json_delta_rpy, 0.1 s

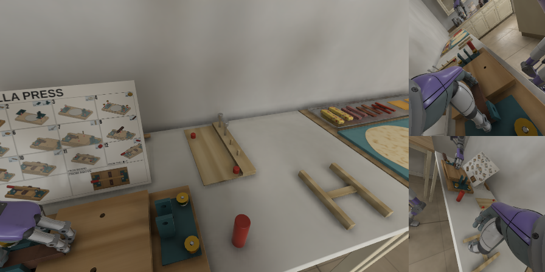R 442 -301 202, 0 0 -100, 26 97 0, 36, tips 15 21 124, 24 72 126, 6 72 125, -10 40 66. L 246 360 70, 2 -2 -100, -51 86 -3, 88, tips 14 7 124, 23 -96 126, 6 -96 127, -10 -43 56. Base. Camera 179 22 445, 78 20 -59, 25 -97 0

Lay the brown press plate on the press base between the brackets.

{"left": {"position": {"x": -0.1, "y": 0.3, "z": -2.1}, "rotation": {"roll": 0.8, "pitch": 0.5, "yaw": 0.0}, "grip": 0.76, "thumb": {"thumb_x": -2.5, "thumb_y": 25.9, "thumb_z": 4.8}, "index": {"index_x": 0.1, "index_y": -13.5, "index_z": 1.5}, "middle": {"middle_x": 1.1, "middle_y": -12.0, "middle_z": 2.0}}}
